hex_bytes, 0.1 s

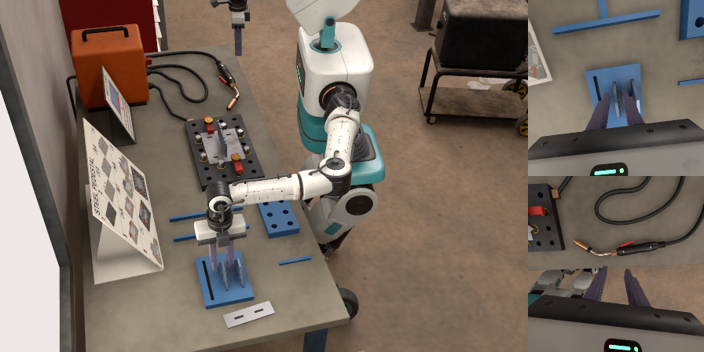R -79 1130 2001, 0 100 0, -6 0 100, 40. L -95 1263 1052, 0 100 0, 97 0 25, 30. Base. Camera 1308, 1 66 75, 100 -2 0

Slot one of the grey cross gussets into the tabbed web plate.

800800800800800800B048008027FB7F87FE800FFF800800800
